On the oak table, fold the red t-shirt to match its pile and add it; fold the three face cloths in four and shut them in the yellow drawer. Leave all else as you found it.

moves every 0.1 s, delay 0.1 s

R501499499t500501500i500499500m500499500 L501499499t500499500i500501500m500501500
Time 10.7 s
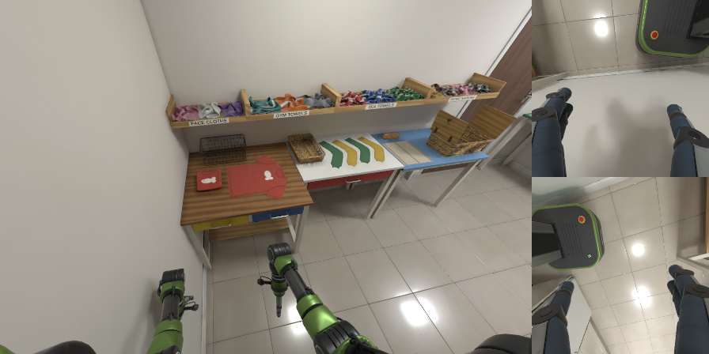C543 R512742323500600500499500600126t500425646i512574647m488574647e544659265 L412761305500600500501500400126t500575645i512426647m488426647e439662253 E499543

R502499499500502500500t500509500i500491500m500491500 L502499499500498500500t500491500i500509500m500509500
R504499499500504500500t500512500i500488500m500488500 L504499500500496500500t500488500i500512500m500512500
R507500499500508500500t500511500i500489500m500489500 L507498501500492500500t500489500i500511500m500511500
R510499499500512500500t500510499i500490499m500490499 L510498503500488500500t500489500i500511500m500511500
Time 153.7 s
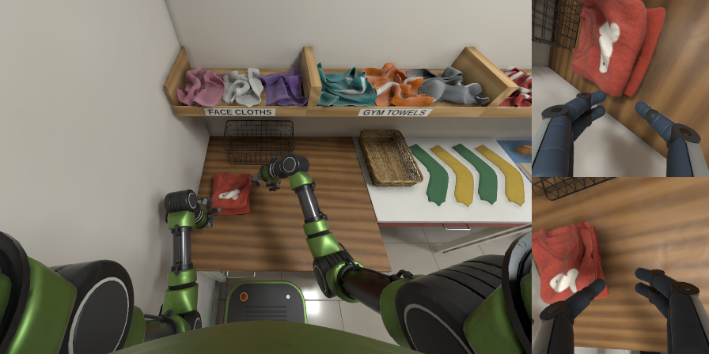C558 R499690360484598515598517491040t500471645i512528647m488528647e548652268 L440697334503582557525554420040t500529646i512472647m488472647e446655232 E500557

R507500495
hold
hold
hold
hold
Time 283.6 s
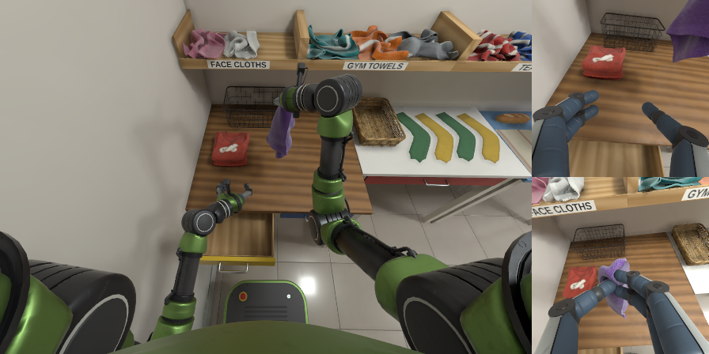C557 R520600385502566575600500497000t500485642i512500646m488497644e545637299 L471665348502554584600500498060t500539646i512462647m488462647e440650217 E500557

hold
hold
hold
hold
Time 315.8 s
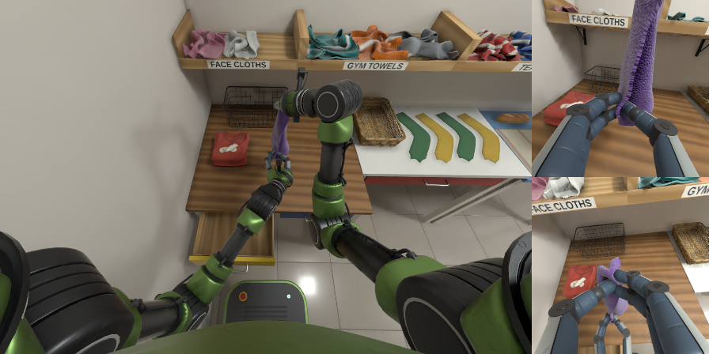C558 R521604380502566575600500497000t500485642i512500646m488497644e546641293 L510651369491516598600501509000t500507646i512493648m488495648e446657245 E500557

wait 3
R502499498 L498500499500501502500
R504500497499500500500 L496500499499502505500
R506501495 L493499499498504509500
R508501494498500500500 L491499499497505512500
R510502493497500500500 L490498499497506515500
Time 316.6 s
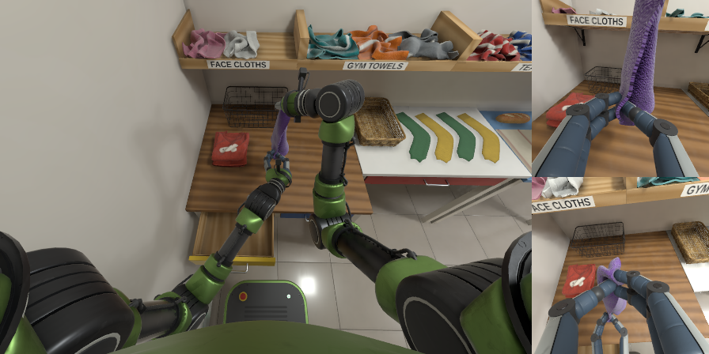C558 R523604379502566575600500497000t500485642i512500646m488497644e546641293 L509651369492517598600506507000t500507646i512493648m488495648e446657244 E500557

R511503493497500500500 L489498499496506517500
R511505492497500500500 L489498499496507518500
R511507491497500500500 L488498498496507518500
R511508490497500500500 L488498498496507518500
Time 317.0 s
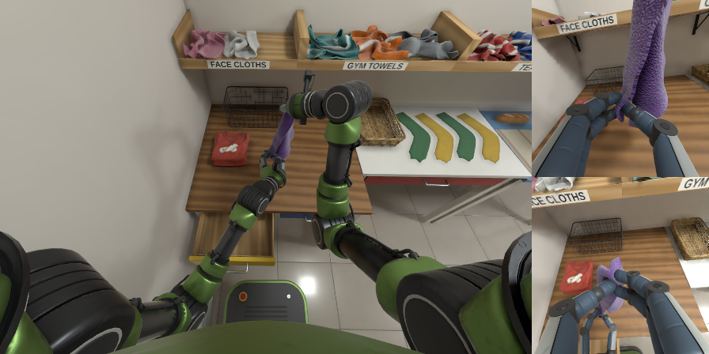C558 R526606377502569572600500497000t500485642i512500646m488497644e548642293 L505651369496520598597525499000t500506646i512493648m488495648e446657244 E500557

R510509490496500500500 L488498498496506518500
R509509490 L488497499496506518500
R509510490497500500500 L488497499495507518500
R509511490497500500500 L488496499495507518500m500527485
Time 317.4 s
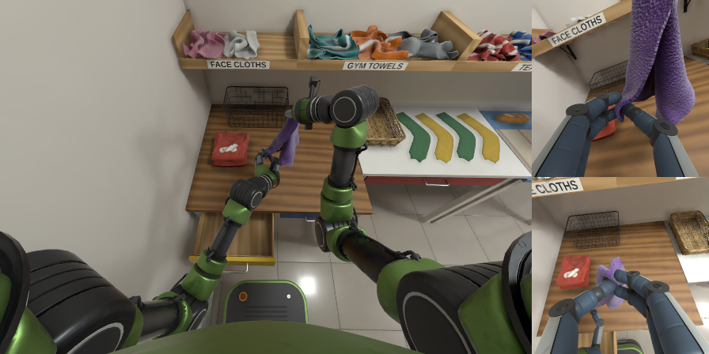C558 R530609374502572569600500497000t500485642i512500646m488497644e550643291 L501651369499524597588546489000t500506646i512493648m488495647e446657245 E500557

R508512490496500500500 L489497498496507518500
R507512489496500500500 L489497498496506518500
R507512489497500500500 L489496498496506518500
R507512489496500500500 L489496498496507518500
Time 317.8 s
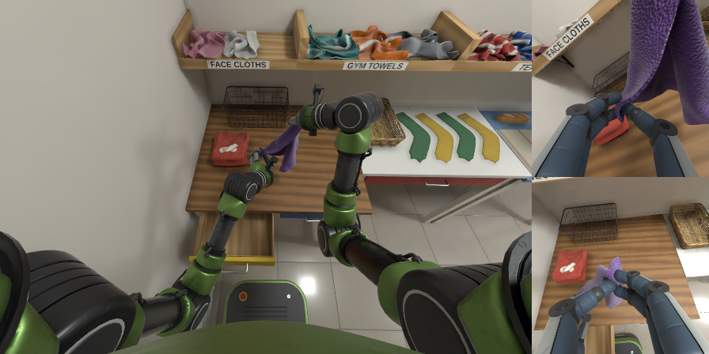C558 R533613370502575566600500497000t500485642i512500646m488497644e552645288 L497650369502529596575563480000t500506646i512494648m488495648e447657248 E500557

R506513489496500500500 L488496497497508518500
R505515488495500500500 L489495495497509517500
R505517487495500500500 L489495493498510517500
R505519487494500500500 L489494490498510517500
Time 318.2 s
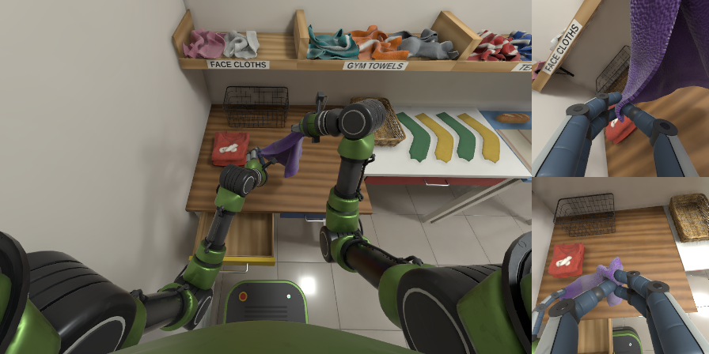C558 R535618367502578563600500497000t500485642i512500646m488497644e553647284 L493649368505533594557577470000t500506646i512494647m488495648e448657251 E500557

R505520487494500500500 L489493488498510517500
R504522486494500500500 L489492487498510517500
R503524486495500500500 L489491485498510517500
R503525485495500500500 L489491484498510517500
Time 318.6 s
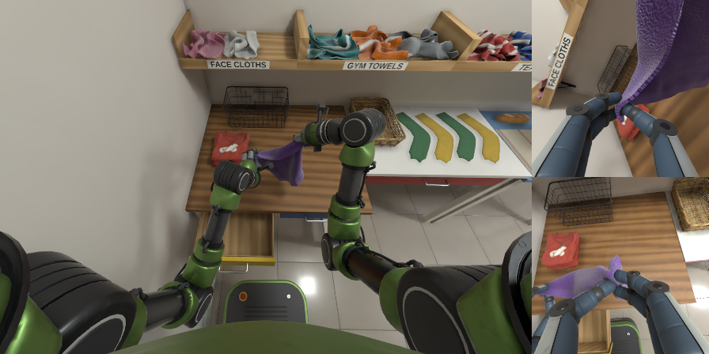C558 R537626362502582557600500497000t500485642i512500646m488497644e554650279 L490647365509536593536586463000t500506646i512494647m488496647e449657252 E500557

R503526485495500500500 L490490483498509517500
R503525486495500500500 L490490483498509516500
R502524487495500500500 L492491484498508514500
R501519489496500500500 L493492487498507511500
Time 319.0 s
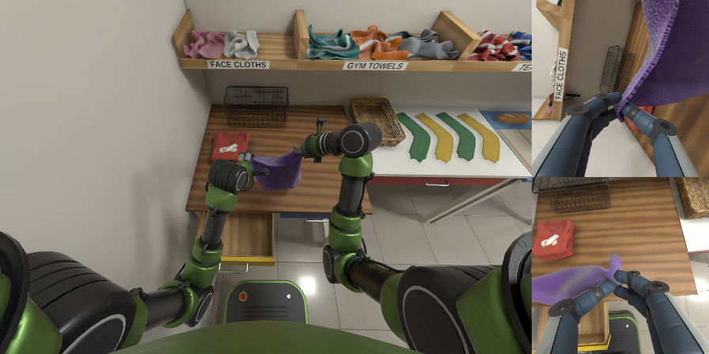C558 R538635357502586552600500497000t500485642i512500646m488497644e555653271 L486644359513541591513590458000t500506646i512494647m488496647e449657253 E500557

R501514491497500500500 L495494490499505509500
R501508494
hold
L499499498
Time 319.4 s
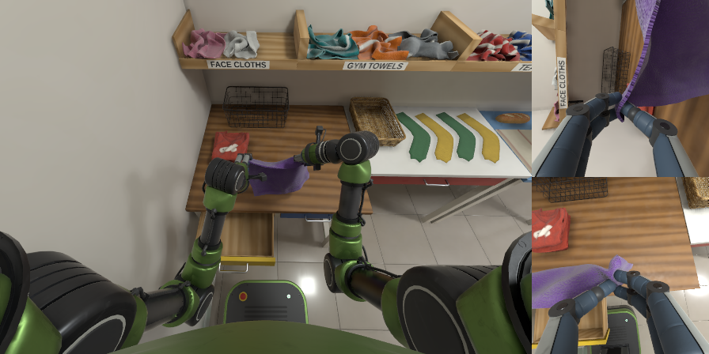C558 R538641354502588548600500497000t500485642i512499646m488497644e555654267 L484642356514544589499590456000t500506646i512494647m488496647e449657253 E500557

hold
hold
hold
hold
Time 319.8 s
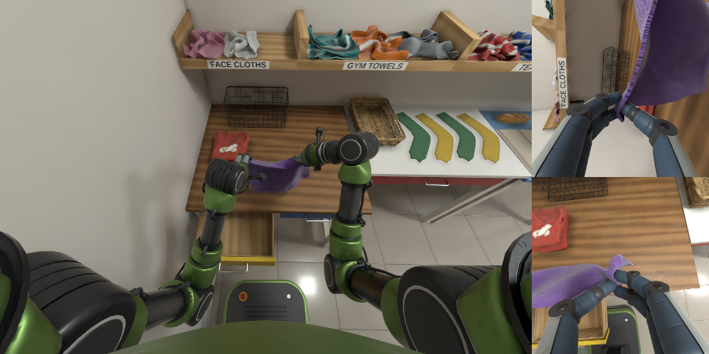C558 R538641354502588548600500497000t500485642i512499646m488497644e555654266 L484642355514544589499590456000t500506646i512494647m488496647e449657253 E500557

hold
hold
hold
R499500499
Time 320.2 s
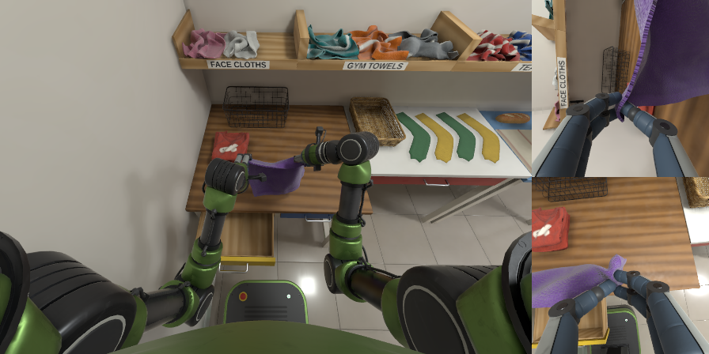C558 R538641354502588548600500497000t500485642i512499646m488497644e555654266 L484642355514544589499590456000t500506646i512494647m488496647e449657253 E500557

hold
hold
R500499499
hold
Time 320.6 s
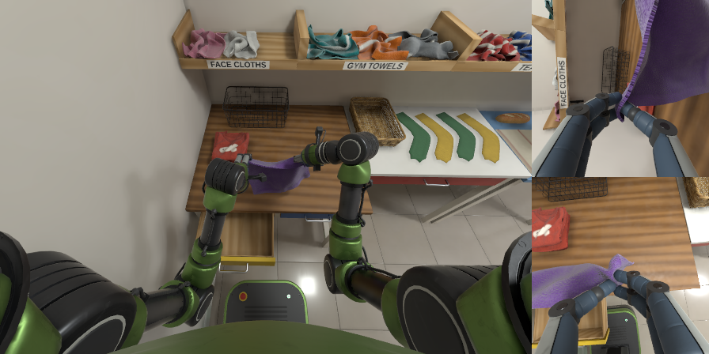C558 R538641354502588548600500497000t500485642i512499646m488497644e555654266 L484642355514544589499590456000t500506646i512494647m488496647e449657253 E500557

hold
hold
hold
hold
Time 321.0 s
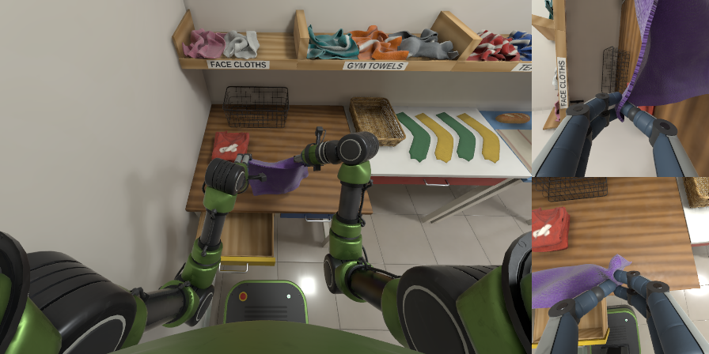C558 R538641354502588548600500497000t500485642i512499646m488497644e555654266 L484642355514544589499590456000t500506646i512494647m488496647e449657253 E500557

hold
hold
hold
hold
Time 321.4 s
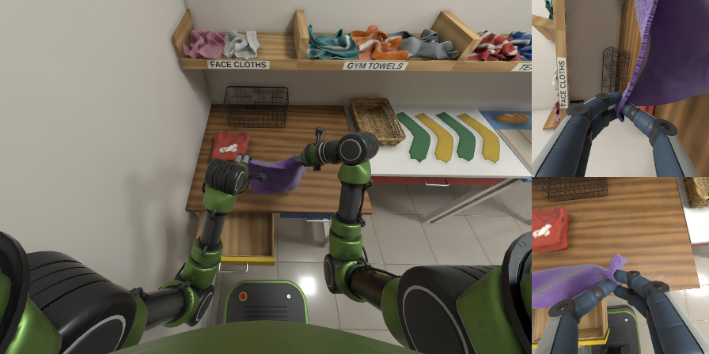C558 R538641354502588548600500497000t500485642i512499646m488497644e555654266 L484642355514544589499590456000t500506646i512494647m488496647e449657253 E500557

hold
hold
hold
hold
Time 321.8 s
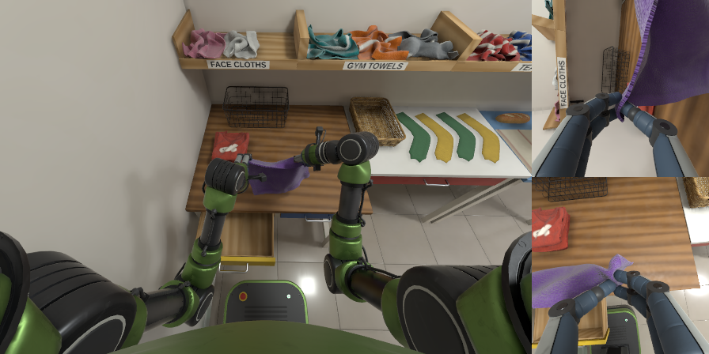C558 R538641354502588548600500497000t500485642i512499646m488497644e555654266 L484642355514544589499590456000t500506646i512494647m488496647e449657253 E500557

hold
R500500499501498498500
R500501498502496497500 L500500499
R500501497504493495500 L499501498500501500500
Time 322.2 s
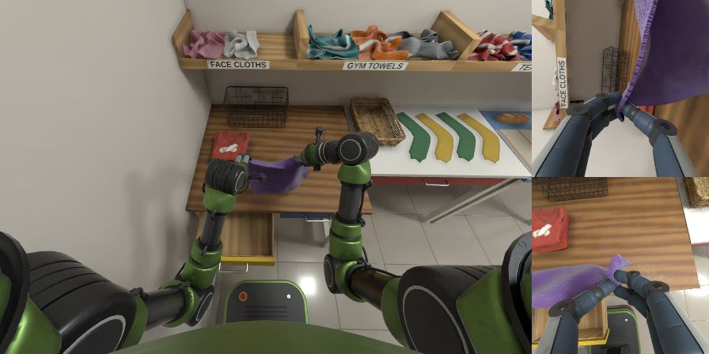C558 R538641354502587548600499497000t500485642i512499646m488497644e555654266 L484642355514544589499590456000t500506646i512494647m488496647e449657253 E500557

R500502496505491493500 L499502497
R501502496507489491500 L499502497
R501503496507488490500 L499502497
R501503496508487489500 L499503497
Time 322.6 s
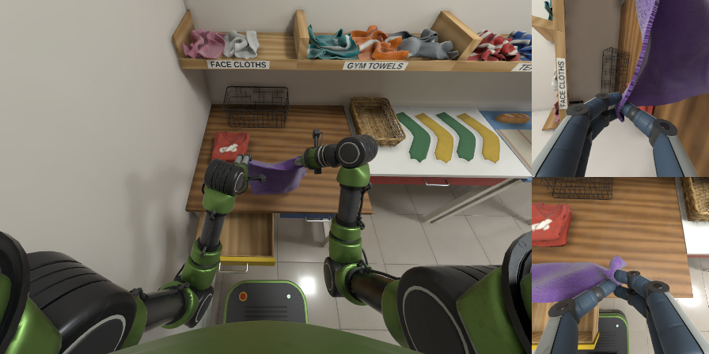C558 R539642354503584553599491507000t500485642i512500646m488497644e555655264 L484642355514544589499590456000t500506646i512494647m488496647e449657252 E500557

R501503496507486489500 L498503496
R501503496508486489500 L498503496499501500500
R501503496508486489500 L499503496
R501504496508487489500 L499503497
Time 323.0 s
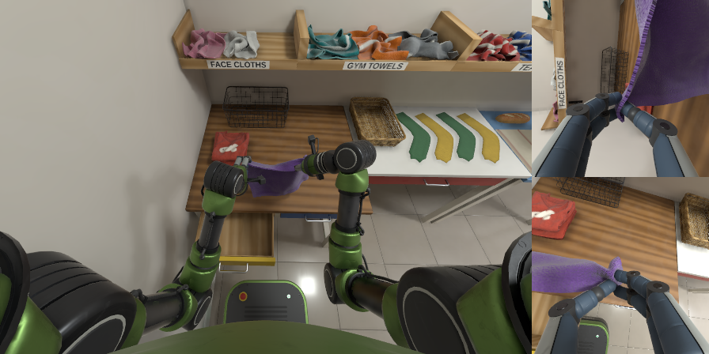C558 R539643353505579562595477522000t500485642i512500646m488497644e555655260 L483644354515544589499590456000t500506646i512494647m488496647e448657251 E500557

R501503496507487490500 L499503497
R501503496507487490500 L499502497
R501503496507487489500 L499502497
R502504496508487489500 L499503496
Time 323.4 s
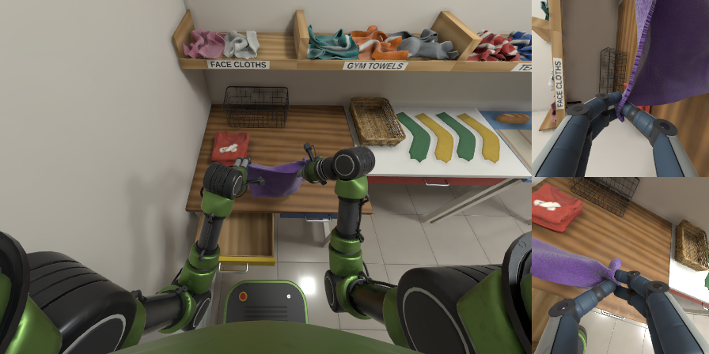C558 R539645352504572569586463534000t500486642i512500646m488497644e555656256 L483645353515545588498589455000t500506646i512494647m488496647e447657250 E500557

R502503496508487489500 L499503496500501499500
R502503496508486490500 L499503496
R501503496508486489500 L498502497
R501504496508487489500 L498503497
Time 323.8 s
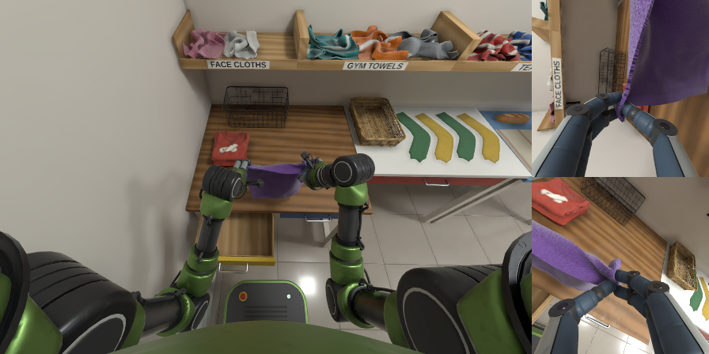C558 R540646351501565576574448543000t500486641i512500646m488497644e555657251 L483646352516545588499589455000t500506646i512494647m488496647e447657248 E500557

R501504496507487489500 L499503497499500500500
R502503496507488490500 L499503497
R502502496506489491500 L499502497
R502502497505491493500 L499502497
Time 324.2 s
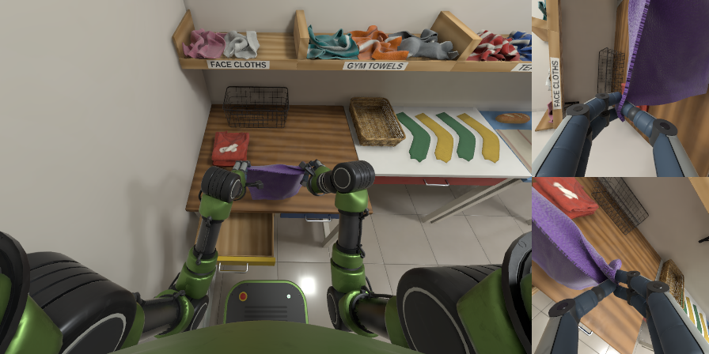C558 R540647350496558581559436549000t500486641i512500646m488497644e555657246 L483647352516545588499589454000t500506646i512494647m488496647e446657247 E500557

R501501498504493495500
R500500499503496497500
R500500499t500521490m500488493
L499500499500501500500
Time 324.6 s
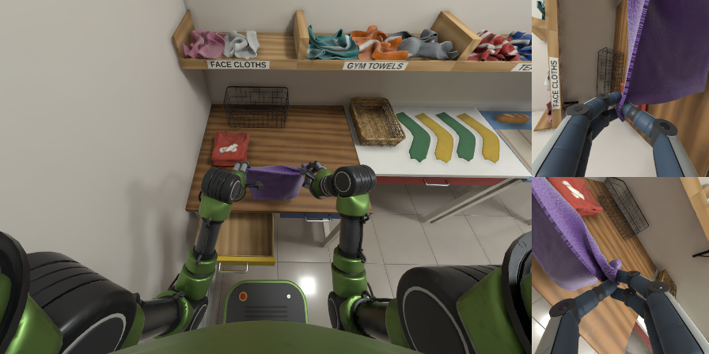C558 R541648350492554584550429550000t500487641i512500646m488492641e555657243 L482648351516545588499589454000t500506646i512494647m488496647e446657246 E500557

Ri500477486
Rm500488492
hold
Rt500521489
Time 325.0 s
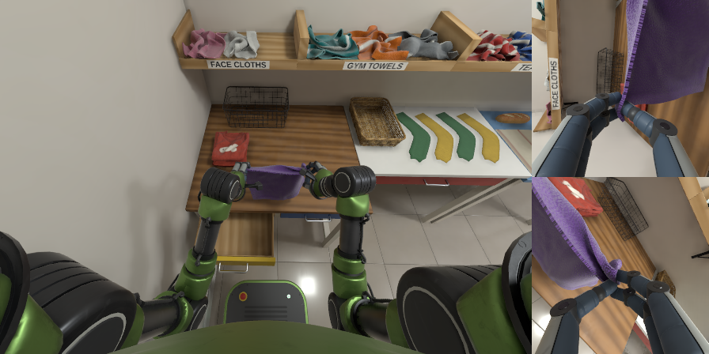C558 R541648350492553584549429550000t500487641i512500646m488492642e555657243 L482648351517545587498589454000t500506646i512494647m488496647e446657246 E500557

hold
L500499499
hold
hold
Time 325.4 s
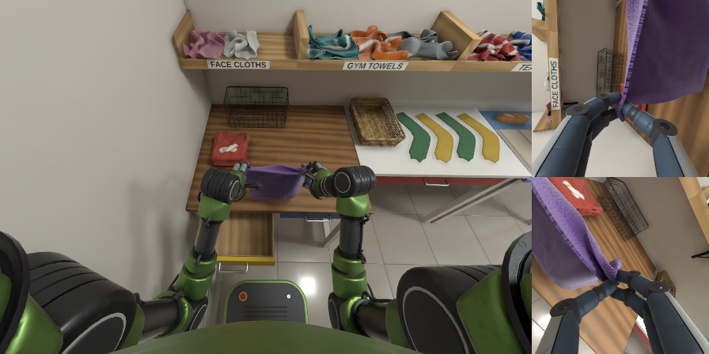C558 R541648350492553584549429550000t500487641i512500646m488492642e555657243 L482648351517545587498589454000t500506646i512494647m488496647e446657246 E500557

hold
hold
hold
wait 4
R500499499499502501500
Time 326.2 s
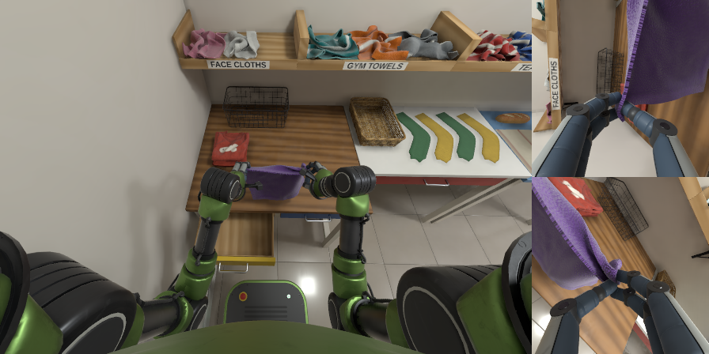C558 R541648350492553584549429550000t500487641i512500646m488492642e555657243 L482648351517545587498589454000t500506646i512494647m488496647e446657246 E500557

R500499499498504503500 L500499499
R500498500497507506500 L501499500
R501498501496509509500 L502499501
R502498502495511511500 L502499501
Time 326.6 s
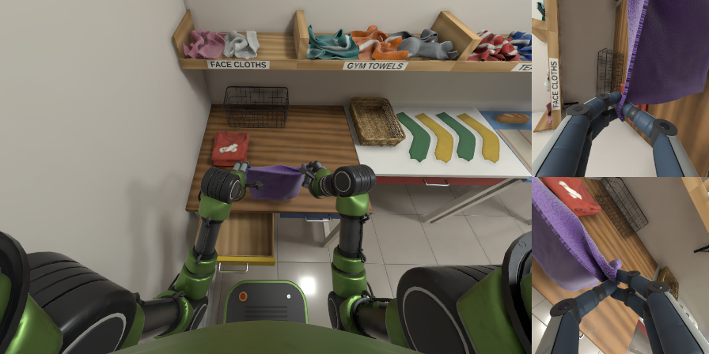C558 R541648350494555583556433549000t500487641i512500646m488492642e555657244 L483648352517545587498589454000t500506646i512494647m488496647e446657246 E500557

R502498502494512512500 L502498501
R502498502493513512500 L502498501
R502499502493514513500 L503498501
R502499502494514513500 L503499502
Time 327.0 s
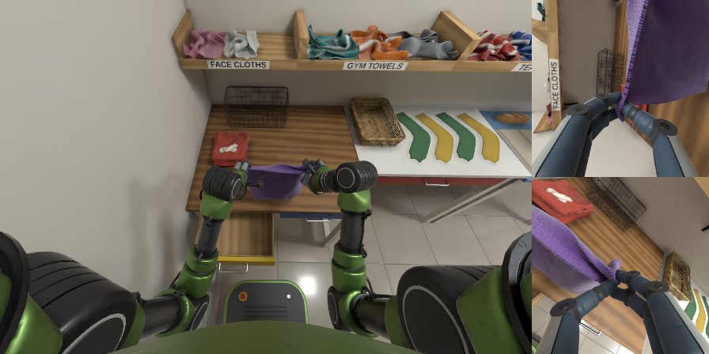C558 R542647351498561579571445544000t500487641i512500646m488492642e555657246 L483648352517545587498589454000t500506646i512494647m488496647e446657247 E500557

R501498503494514513500 L503499502
R501498502494513513500 L503499502
R502498503494513513500 L503499501499500500500
R502499502494514513500 L502499501
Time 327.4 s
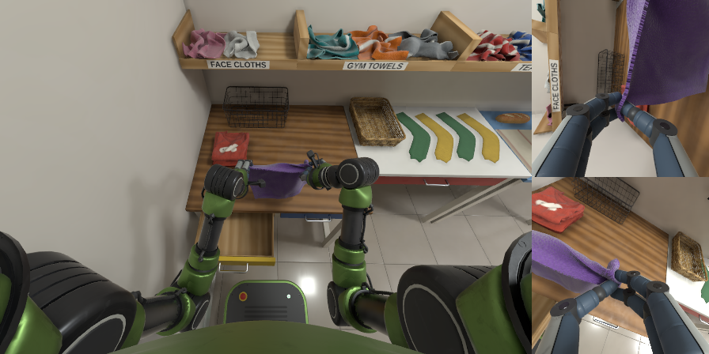C558 R542647352501567574586461534000t500487641i512500646m488492642e555657249 L485647353517545587498589454000t500506646i512494647m488496647e447657249 E500557

R503499503493514512500 L502499501
R502499503492513511500 L502499502
R502498503490513510500 L503499502
R502498503489512509500 L503500502
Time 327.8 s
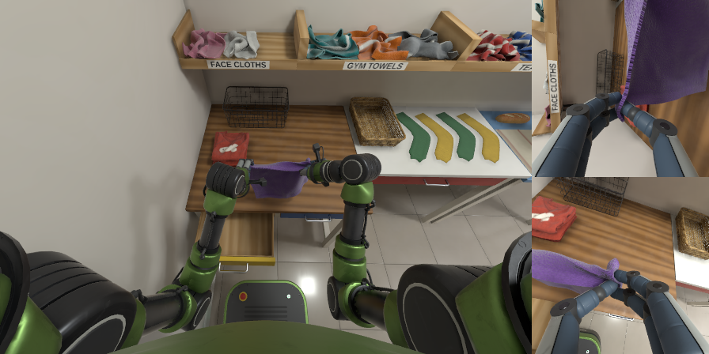C558 R543647353502573568595477522000t500487641i512499646m488492642e555657252 L485647354517546587498588453000t500506646i512494647m488496647e448657250 E500557

R502498504487512508500 L503500502
R503499504486512507500 L503500502
R503499504486512507500 L503499502
R503499504486512507500 L503500501
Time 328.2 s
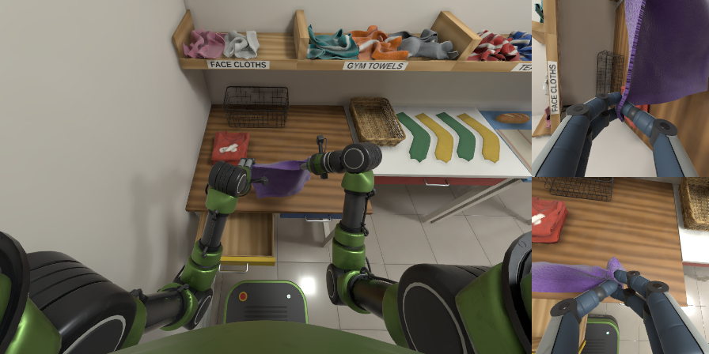C558 R544647355504584555599489509000t500488641i512499646m488492642e556656260 L487648355517546587498588453000t500506646i512494647m488496647e448657251 E500557

R503499504486512507500 L503500501499500500500
R503499503487511507500 L503500501
R503499503488510506500 L503500501
R502499503491508505500 L502500501
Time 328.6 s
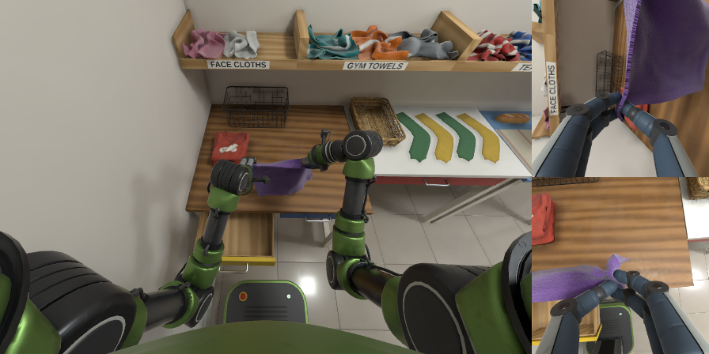C558 R545647356503592539600498496000t500487641i512499646m488492642e557654268 L488648356517547587499588453000t500506646i512494647m488496647e449657252 E500557

R501499502493506504500
L501499500
hold
hold
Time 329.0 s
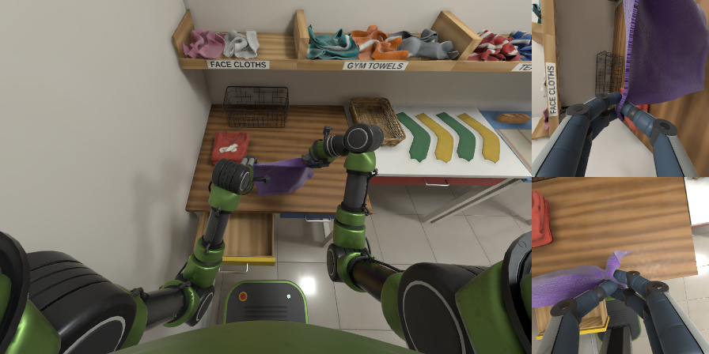C558 R546648357501595532599502490000t500487641i512499646m488492642e557652272 L488648356517547587499588452000t500506646i512494647m488496647e449657253 E500557

R500499499500500500500
hold
hold
hold
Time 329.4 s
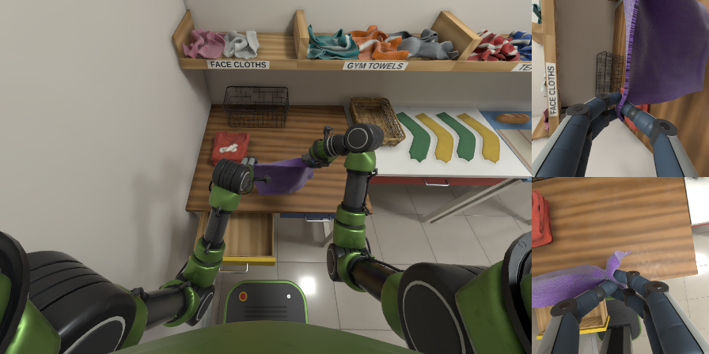C558 R546648357501595532599502490000t500487641i512499646m488492642e557652273 L488648356517547587499588452000t500506646i512494647m488496647e449657253 E500557

hold
hold
hold
hold
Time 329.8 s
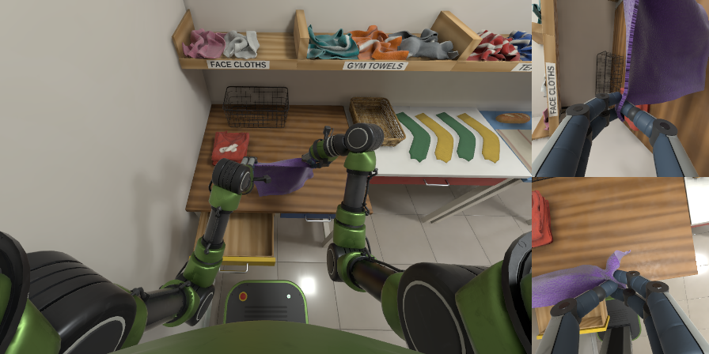C558 R546647357501595532599502490000t500487641i512499646m488492642e557652273 L488648356517547587499588452000t500506646i512494647m488496647e449657253 E500557

hold
R499504499500499500500 L499504499499500500500
R499509500499498500500 L499509500497500500500
R498516501498497499500 L498515501495500500500
R498521503498496499500 L498520503493500500500
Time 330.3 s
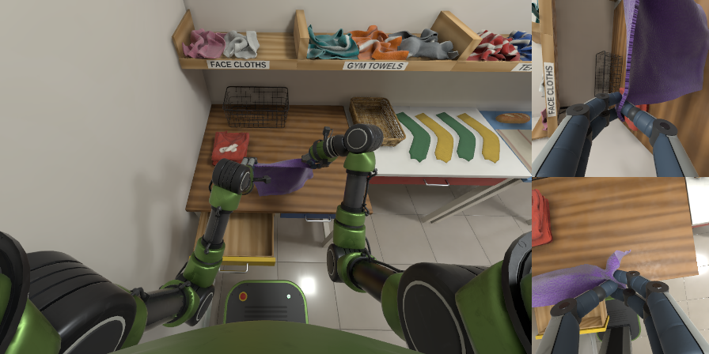C558 R546649357501595531600502491000t500487641i512499646m488492642e557652272 L488649356517548586499587451000t500506646i512494647m488496647e449657253 E500557

R497526505499497499500 L497524505493500500500
R497528507 L497528508494500500500
R497528510 L497529510494500500500
R497528512 L497528513495500500500
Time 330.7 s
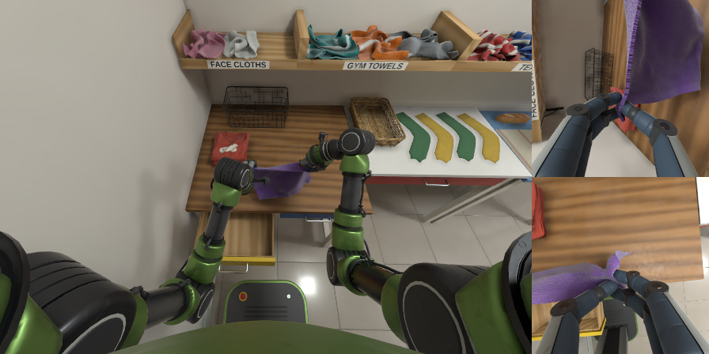C558 R545658359501596530600501494000t500487641i512499646m488492642e557653270 L488658358517555582499583445000t500506646i512494647m488496647e449656254 E500557

R497526515500499500500 L497526515495500501500
R497525516 L497524517495500501500
R498522519500498499500 L498522519495500500500
R498521521501497499500 L498520521495500500500
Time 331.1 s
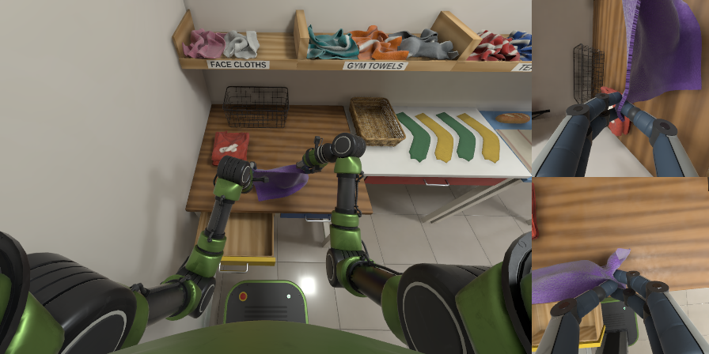C558 R544667364501596529600501495000t500487641i512499646m488492642e557653270 L487668364516560578498579439000t500506646i512494647m488496647e450656258 E500557

R498519523501496499500 L498519524495500500500
R498518525500496499500 L498518525495500500500
R498517526500496499500 L498517527495500500500
R498516527500496499500 L498515527495500500500
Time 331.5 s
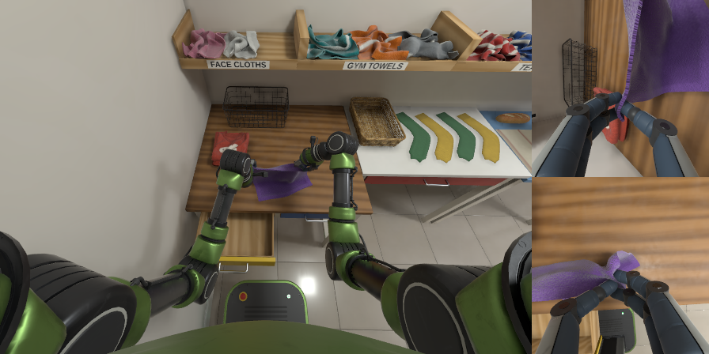C558 R544675372501596529600499499000t500487641i512499646m488492642e557651275 L486675372516565574498575434000t500506646i512494647m488496647e452654265 E500557

R498515527501496498500 L498515527495500500500
R499514527501496498500 L498514527496500500500
R499514527501496499500 L498514527496500500500
R499513527500496499500 L499513527496500500500
